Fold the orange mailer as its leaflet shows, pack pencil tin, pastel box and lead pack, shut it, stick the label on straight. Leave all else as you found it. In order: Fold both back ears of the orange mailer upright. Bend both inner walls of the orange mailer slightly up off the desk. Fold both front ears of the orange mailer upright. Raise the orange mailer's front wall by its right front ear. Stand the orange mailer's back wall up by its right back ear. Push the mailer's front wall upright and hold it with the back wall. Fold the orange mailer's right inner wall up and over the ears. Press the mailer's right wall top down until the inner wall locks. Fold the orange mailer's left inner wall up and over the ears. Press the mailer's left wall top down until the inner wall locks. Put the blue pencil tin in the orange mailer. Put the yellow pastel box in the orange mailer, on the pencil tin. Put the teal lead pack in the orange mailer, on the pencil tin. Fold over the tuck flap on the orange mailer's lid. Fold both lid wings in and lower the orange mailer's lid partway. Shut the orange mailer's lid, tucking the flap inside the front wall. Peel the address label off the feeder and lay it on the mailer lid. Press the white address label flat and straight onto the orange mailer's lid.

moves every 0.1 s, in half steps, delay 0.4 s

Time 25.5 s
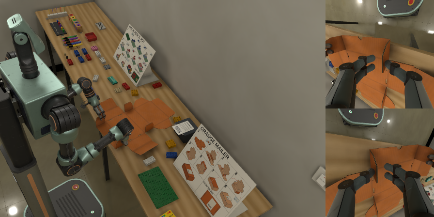C544 R458833531481589542438456565021t500480646i512518647m488518647e408796459 L426832572539588473448545573020t500519645i512482647m488482647e345796536

R485528515511498509500 L512528481491502493500t500499499
R491524509511498507500 L507524487496502494500t500499499
R494520504508498505500 L505518492496500496500
L500510496
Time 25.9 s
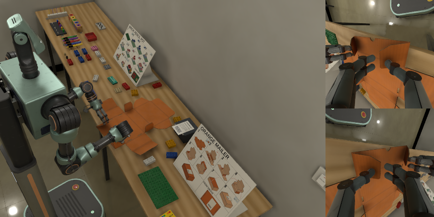C544 R452836538472581551442443558020t500481645i512518647m488518647e406796460 L432836565547579461456559567021t500520646i512482647m488482647e345796535

L498498500
R502490496498500496500t500499501 L493466507504500502500
R507480489491502493500 L487434515506498505500
R512472481487502491500 L482422522509496509500
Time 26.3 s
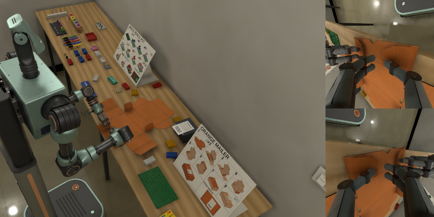C544 R451841540467576556444437554019t500482645i512518647m488518647e407796458 L434840562549576457458563565019t500518645i512482647m488482647e345796536

R518472476487502489500 L480428528507492513500
R522478472485504487500 L495444533493478517500
R522486472483504485500 L511468533475462518500
R520494474485502487500 L523484530465454519500
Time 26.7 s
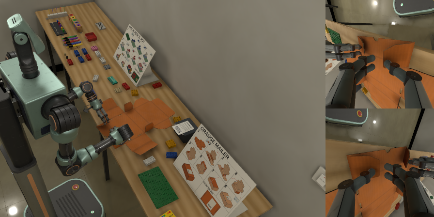C544 R452838539471579553443441557020t500481645i512518647m488518647e407796459 L432832565547579460455560566019t500518645i512482647m488482647e345796535

R516500479491502491500 L526492524463454517500
R506504481501500488500 L530494520461452515500
R497504488513500483500 L529498514463454515500
R493504491516500479500 L531502509463454517500
